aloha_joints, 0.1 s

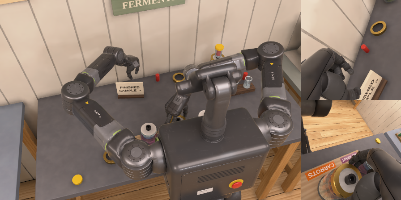R joints 97 29 -102 114 119 -53 -50, 290 6 140, -1 -1 -100, -55 84 0, 80, tips 16 0 124, 24 94 126, 6 94 125, -10 40 66, -21 40 59. L joints 98 33 -104 72 104 -45 -10, 619 136 155, 0 1 -100, -71 70 0, 18, tips 15 -23 124, 16 -69 126, 7 -43 74, -10 -40 66, -21 -39 59. Torso joints 306. Base. Camera -426 250 1134, 65 -12 -75, -23 -97 -5
[1.712, 0.578, -1.811, 1.253, 1.816, -0.793, -0.178, 0.19, 0.015, -0.023, 0.124, 0.016, -0.069, 0.126, 0.007, -0.043, 0.074, -0.010, -0.040, 0.066, -0.021, -0.039, 0.059, 1.698, 0.509, -1.777, 1.998, 2.081, -0.929, -0.875, 0.83, 0.016, 0.000, 0.124, 0.024, 0.094, 0.126, 0.006, 0.094, 0.125, -0.010, 0.040, 0.066, -0.021, 0.040, 0.059, 0.306, 0.000, 0.000, 0.000]

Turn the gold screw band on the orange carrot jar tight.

[1.713, 0.579, -1.811, 1.253, 1.817, -0.793, -0.178, 0.19, 0.015, -0.023, 0.124, 0.015, -0.069, 0.126, 0.006, -0.043, 0.074, -0.010, -0.041, 0.065, -0.021, -0.039, 0.058, 1.621, 0.368, -1.689, 1.816, 2.195, -1.272, -1.331, 0.84, 0.015, 0.000, 0.124, 0.024, 0.095, 0.126, 0.006, 0.095, 0.126, -0.010, 0.040, 0.066, -0.021, 0.040, 0.059, 0.305, 0.000, 0.000, 0.000]
